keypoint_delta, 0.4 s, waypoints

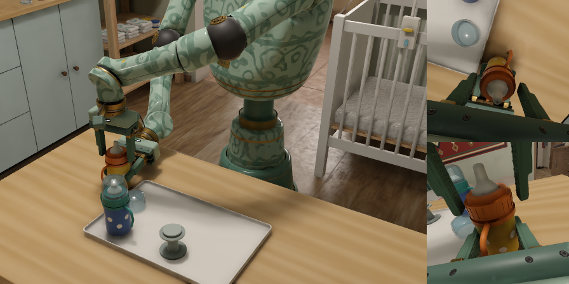R -241 719 1078, -41 20 -89, -91 0 42, 53. L -240 662 1081, 0 100 -1, -92 0 39, 73. Base. Camera 763, 0 50 87, 100 -1 0

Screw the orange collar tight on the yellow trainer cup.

R500500500491500504509500496 L500500500526500489475500510 B500500500
